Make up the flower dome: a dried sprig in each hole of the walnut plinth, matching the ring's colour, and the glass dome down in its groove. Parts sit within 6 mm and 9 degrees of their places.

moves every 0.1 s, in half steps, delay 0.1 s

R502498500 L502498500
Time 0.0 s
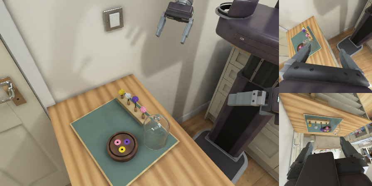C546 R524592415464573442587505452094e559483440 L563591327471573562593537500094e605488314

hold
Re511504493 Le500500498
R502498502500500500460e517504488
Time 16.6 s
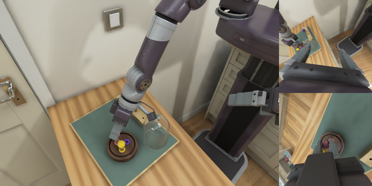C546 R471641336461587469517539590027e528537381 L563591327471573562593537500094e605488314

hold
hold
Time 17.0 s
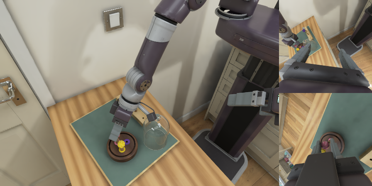C546 R472642336461587469517539590034e528537381 L563591327471573562593537500094e605488314

R503484508e494482499 Le498502496
R503472512500502500500e490464497 Le498502496
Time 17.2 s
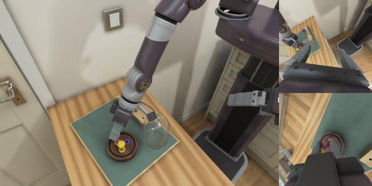C546 R472640337461587470517539590034e528535381 L563591327471573562593537500094e605488314

R503462516e492454499 Le498502498
R508452525504496502500
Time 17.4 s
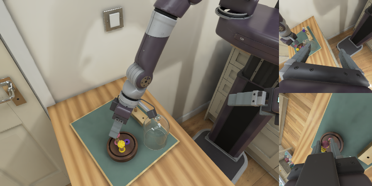C546 R472636339460587470517539590034e527531381 L563591327471573562593537500094e605488314

R519444536509486505500
R531442551513474509503
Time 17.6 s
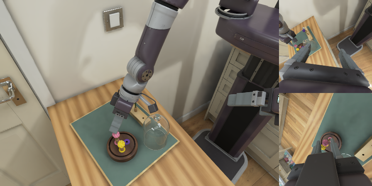C546 R474630343460587471510536593035e528524382 L563591327471573562593537500094e605488314

R538446567517468513500
R545458578521462514500
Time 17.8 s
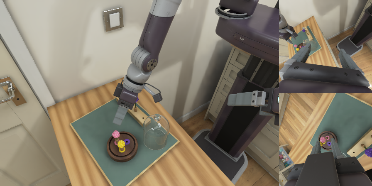C546 R477626348460587471501532595037e530517386 L563591327471573562593537500094e605488314

R550476586524458516500
R554490590526458516500
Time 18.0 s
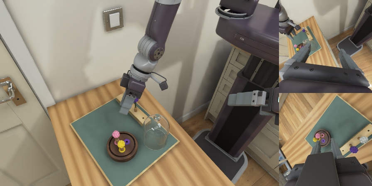C546 R484623358458587472481522596037e533511390 L563591327471573562593537500094e605488314

R554498591526460516500
R550504586525464514500
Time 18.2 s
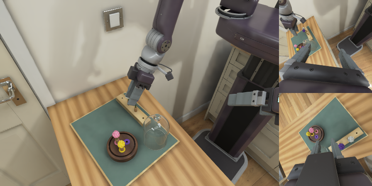C546 R488622365457587474470514594037e534508394 L563591327471573562593537500094e605488314

R541512577523466512500
R525522556519476508500
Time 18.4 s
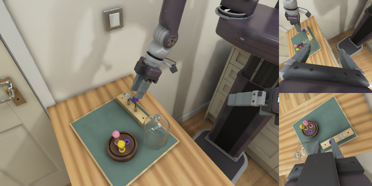C546 R492624373457587476459505591037e535507397 L563591327471573562593537500094e605488314

R506530526510488505500
R494530505
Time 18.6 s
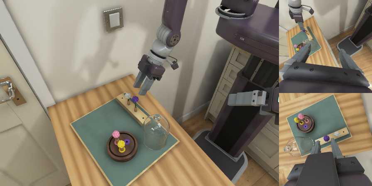C546 R493627377456587477454500589037e534510398 L564591327471573562593537500094e605488314

R492518497500500500500
hold
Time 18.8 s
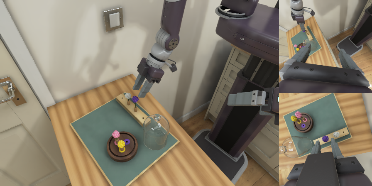C546 R492629376456587477454500589037e533512397 L563591327471573562593537500094e605488314

hold
hold
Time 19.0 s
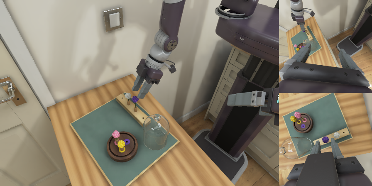C546 R492629376456587477454500589037e532512397 L563591327471573562593537500094e605488314

hold
R496508496
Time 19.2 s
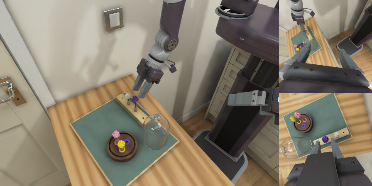C546 R492629376456587477454500589037e532512397 L563591327471573562593537500094e605488314

R489520493
R485530491
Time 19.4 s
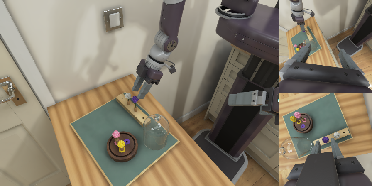C546 R491631375456587477454500589037e531514397 L563591327471573562593537500094e605488314

R483534491500500500497
R490524495500500500496
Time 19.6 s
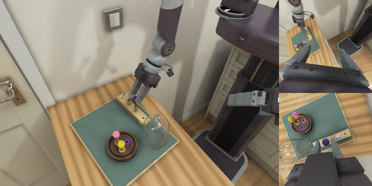C546 R489635374456587477454500589034e530518396 L563591327471573562593537500094e605488314

R496510498500500502497
R500500500
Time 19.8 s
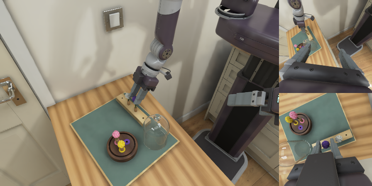C546 R488637374456587477454500589031e529520395 L563591327471573562593537500094e605488314

R502498500500500500497
R502498500
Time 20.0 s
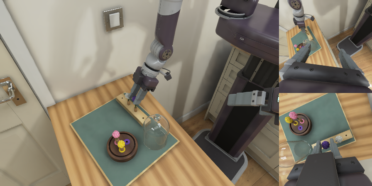C546 R488637374456587477454500589028e529520395 L563591327471573562593537500094e605488314

R502498500500500500497
hold
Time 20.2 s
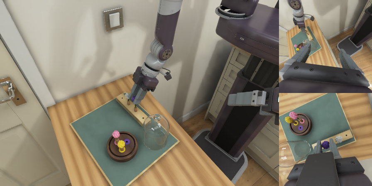C546 R488637374456587477454500589027e529520395 L563591327471573562593537500094e605488314

R502498502
R502492502
R502482502
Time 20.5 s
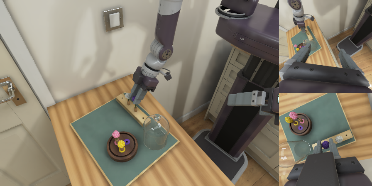C546 R488637374456587477454500589027e529519395 L563591327471573562593537500094e605488314

R500468500
R500458496
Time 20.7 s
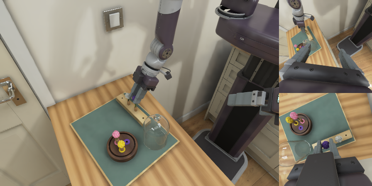C546 R488635374456587477454500589027e530517396 L563591327471573562593537500094e605488314

R498454480500496500500
R494456458500492500500
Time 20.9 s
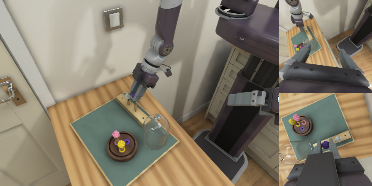C546 R488630373456587477454500589027e532513396 L563591327471573562593537500094e605488314

R490472433500486500500
R484486411500482500500
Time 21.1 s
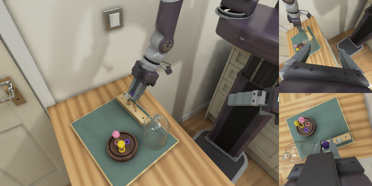C546 R486625366457587475449500586027e533511393 L563591327471573562593537500094e605488314

R483494401500482500500
R483494401498484500500
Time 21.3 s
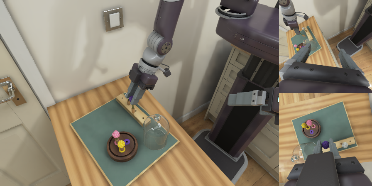C546 R485625358459587473445499583027e533513389 L563591327471573562593537500094e605488314

R485494405498484500500
R486498413500486500500
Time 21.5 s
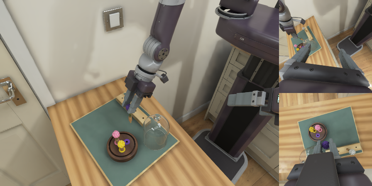C546 R483625348460587471440500580027e533515385 L563591327471573562593537500094e605488314

R492510434500490500500
R496524460498494500500
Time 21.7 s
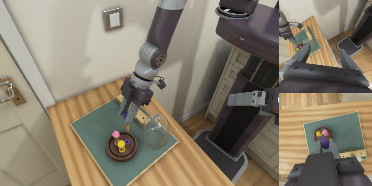C546 R481625339462587469437500577027e532518381 L563591327471573562593537500094e605488314

R500524482
R502516496
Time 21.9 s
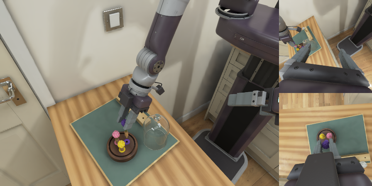C546 R480628336462587468435500576027e532521380 L563591327471573562593537500094e605488314

hold
R502502502
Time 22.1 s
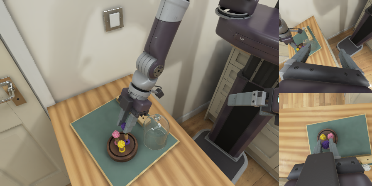C546 R480629336462587468435500576027e532522380 L563591327471573562593537500094e605488314

hold
hold
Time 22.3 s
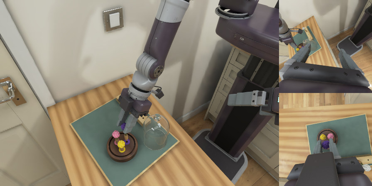C546 R481630336462587468435500576027e532522380 L563591327471573562593537500094e605488314

hold
R500502502
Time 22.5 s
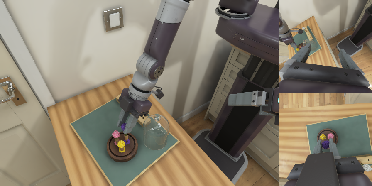C546 R481630336462587468435500576027e532522380 L563591327471573562593537500094e605488314

R500508504
R500514504
